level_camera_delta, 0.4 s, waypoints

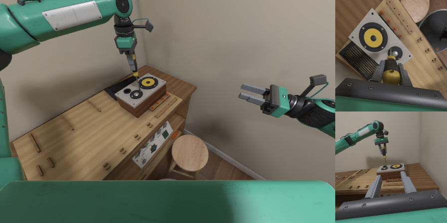R 281 270 319, -87 0 50, 50 0 87, 48. L -157 263 493, 0 100 0, -1 0 -100, 32. Base. Head 0 50. Camera 538, 0 77 63, 100 0 0

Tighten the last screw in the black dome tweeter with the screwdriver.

R500500500 L492485489500486500468 B500500500
